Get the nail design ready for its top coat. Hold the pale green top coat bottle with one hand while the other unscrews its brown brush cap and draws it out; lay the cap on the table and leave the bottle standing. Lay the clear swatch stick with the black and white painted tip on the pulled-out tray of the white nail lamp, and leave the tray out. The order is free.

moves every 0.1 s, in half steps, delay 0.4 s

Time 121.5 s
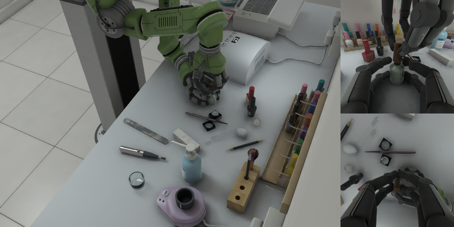C547 R517696455500600499407500538000t519496646i518509646m482513647r482485647e449648489 L519710460551518416415500448024t519520647i518480646m482478647r482521646e487653575

R503490501500470500500
R501488502500482500500 Lm500516495r500483495
R499484503
R499486503
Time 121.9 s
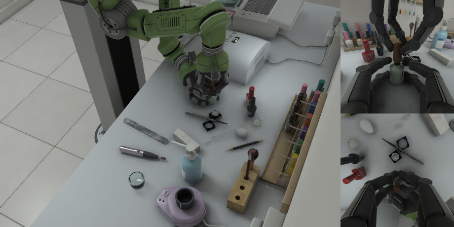C547 R519696454500600499400500493000t519496646i518509646m482513647r482485647e451649488 L519710460551518416415500448024t519520647i518480646m482478647r482521646e487653575

Rt500502499 Lm500517494
hold
Lm500518494r500483494
hold
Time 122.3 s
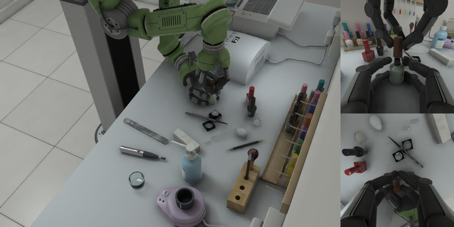C547 R520694455500600500402500482000t519496646i518509646m482513647r482485647e452649487 L519710460551518416415500448024t519520647i518480646m482478647r482521647e487653575

hold
R498498501 Lm500518494r500482494
Lm500519493
hold
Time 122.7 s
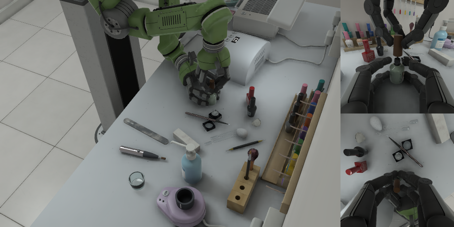C547 R520693455500600500402500482000t519496646i518509646m482513647r482485647e452648487 L519710460551518416415500448024t519520647i518480646m482478647r482521647e487653575

hold
Lm500520493
hold
Lr500481493
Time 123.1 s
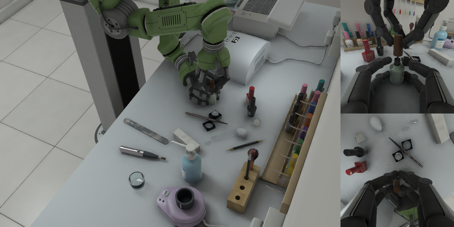C547 R520693454500600500402500482000t519496646i518509646m482513647r482485647e452648487 L519710460551518416415500448024t519520647i518480646m482478647r482521647e487653575

hold
Lm500521493
hold
Lm500521492
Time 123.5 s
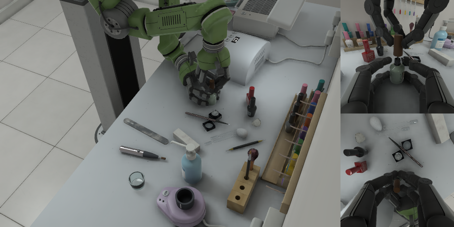C547 R520693454500600500402500482000t519496646i518509646m482513647r482485647e452648487 L519710460551518416415500448024t519520647i518480646m482478647r482521647e487653575

hold
hold
Lm500522492
hold
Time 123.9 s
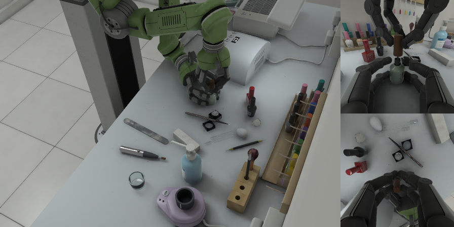C547 R520693454500600500402500482000t519496646i518509646m482513647r482485647e452648487 L519710460551518416415500448024t519520647i518480646m482479647r482521647e487653575

Lr500480492
hold
hold
Lm500523491
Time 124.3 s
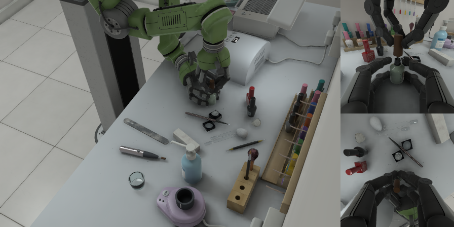C547 R520693454500600500402500482000t519496646i518509646m482513647r482485647e452648487 L519710460551518416415500448024t519520647i518480646m482479647r482521647e487653575

hold
Lr500479492
hold
Rt500503499
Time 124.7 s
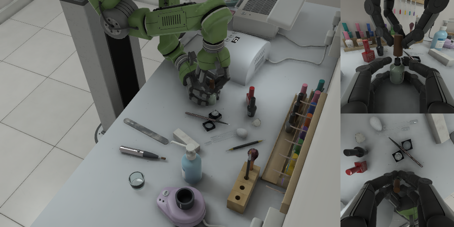C547 R520693454500600500402500482000t519496646i518509646m482513647r482485647e452648487 L519710460551518416415500448024t519520647i518480646m482479647r482521647e487653575

Lm500524491
hold
hold
hold
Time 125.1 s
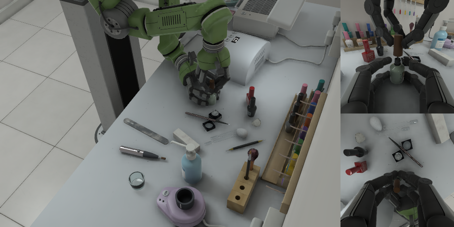C547 R520693454500600500402500482000t519496646i518509646m482513647r482485647e452648487 L519710460551518416415500448024t519520647i518480646m482479647r482521647e487653575

Lr500478492
hold
Lm500524490r500478491
Rt500502499 Lm500525490
